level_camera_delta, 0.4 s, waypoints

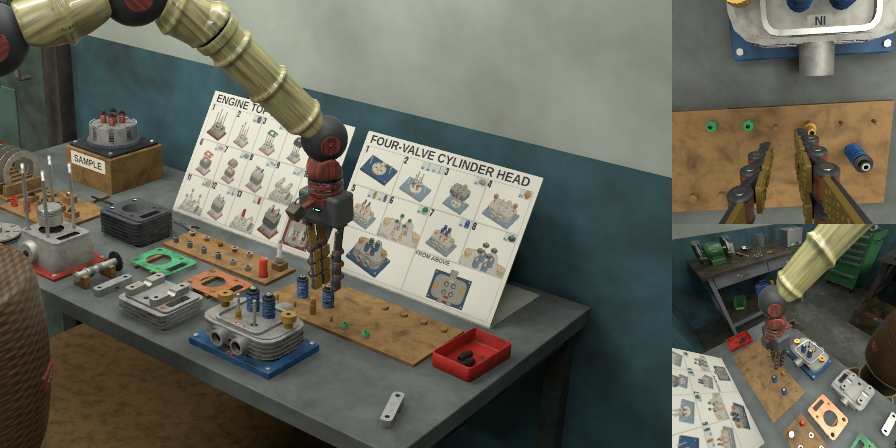R 9 835 1742, 5 100 5, -77 0 64, 22. Base. Camera 929, 1 38 92, 100 -3 0

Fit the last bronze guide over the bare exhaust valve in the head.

R473514521495499506500 B501500500
